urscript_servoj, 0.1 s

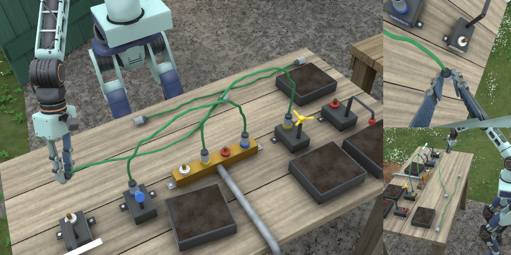R joints 36 52 6 69 -10 38 -66, 633 -400 102, 29 -22 -93, 58 -73 35, 23. Torso joints 361. Base. Camera 1409 -306 900, -66 25 -71, 43 90 -9
servoj([0.6321, 0.9044, 0.1050, 1.2076, -0.1799, 0.6675, -1.1469])
rq_move(213)
set_torso([0.361])
set_base([0.000, 0.000, 0.0000])

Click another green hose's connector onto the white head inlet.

servoj([0.6898, 0.9315, 0.1610, 1.1583, -0.0945, 0.6516, -1.1202])
rq_move(253)
set_base([0.000, 0.000, -0.0001])
